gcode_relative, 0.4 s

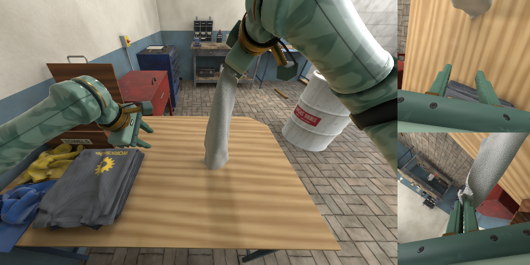R 537 -102 1280, 79 1 -61, -50 59 -63, 4. L 463 169 1079, 40 -25 -88, -91 0 -41, 44. Base. Head 0 42. Camera 148 0 1388, 74 0 -67, 0 -100 0

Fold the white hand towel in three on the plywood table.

T1 G91 G1 X-0.1 Y0.0 Z3.7 A1.3 B0.3 C-1.0 S2.7
T2 G91 G1 X1.4 Y-1.6 Z-1.3 A-1.3 B0.5 C-0.3 S44.1
